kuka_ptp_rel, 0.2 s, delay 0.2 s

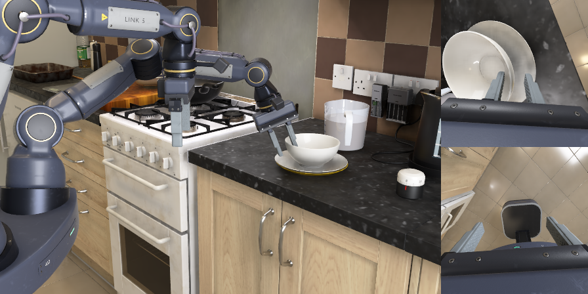R joints -46 38 -8 72 -11 83 41, 443 51 1103, 0 0 -100, 0 -100 0, 110. L joints 30 53 45 56 -57 63 -71, 687 352 974, 37 -2 -93, -91 -19 -36, 34. Torso joints 513. Camera 595 -955 1398, -7 95 -31, 100 7 0

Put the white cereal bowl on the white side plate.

L: PTP_REL {A1 1.36, A2 -5.00, A3 1.15, A4 3.55, A5 2.22, A6 1.71, A7 0.52}
L: GRIP(59.5)
